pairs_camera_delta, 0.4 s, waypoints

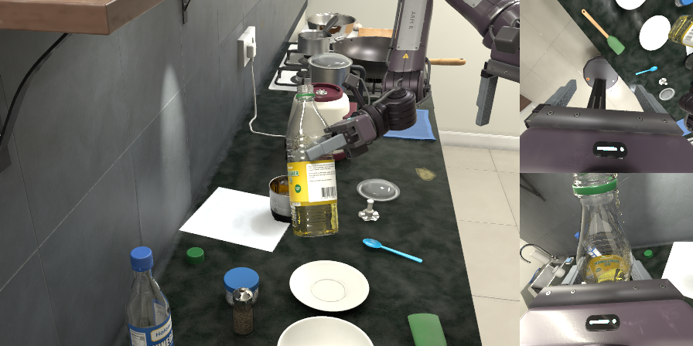R 83 -34 1049, -87 43 -24, -26 1 97, 73. L 365 -60 805, 0 88 48, -56 -39 73, 110. Camera 1635, 0 -88 -48

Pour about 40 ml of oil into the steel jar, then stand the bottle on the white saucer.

R: position x=+13 y=+7 z=-26 rotation rx=+6.9 ry=-15.5 rz=-2.2 grip=-5 | L: position x=+1 y=+0 z=+0 rotation rx=+0.0 ry=+0.0 rz=+0.1
